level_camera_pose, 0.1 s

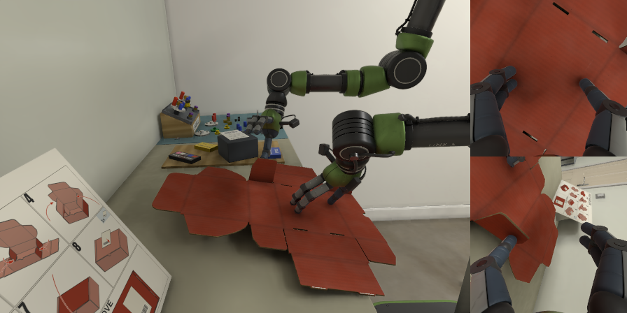R 45 260 750, -41 34 -84, -15 -94 -31, 101, tips 0 -61 145, 12 58 147, -12 58 147. L 177 371 637, -41 84 36, 85 21 48, 100, tips 0 59 146, 12 -58 147, -12 -59 147. Base. Camera 399, -2 35 94, 100 6 0
R511565438459534416485406469101t500500500i500500500m500500500 L544593409459584536585521548100t500500500i500500500m500500500 B500500500

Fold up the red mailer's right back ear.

R510569427459534415485406470099t500502500 L544594409458584535585522547097t500497501m500502501
